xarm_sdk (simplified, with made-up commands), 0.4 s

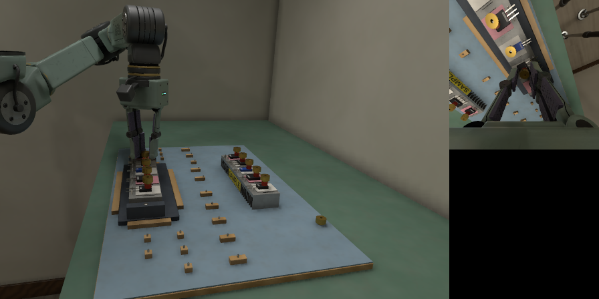R 472 -174 87, -1 0 -100, -64 77 0, 23. Base. Camera 214 -783 292, 58 76 -29, 80 -60 5
arm.set_servo_cartesian([471.9, -174.4, 87.2, 179.7, -0.3, -140.5])
arm.set_gripper_position(161)
base.move(0.0, 0.0, 0.0)

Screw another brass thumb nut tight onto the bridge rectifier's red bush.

arm.set_servo_cartesian([471.7, -174.2, 87.2, 180.0, 0.2, -89.7])
base.move(-0.2, 0.0, 0.0)
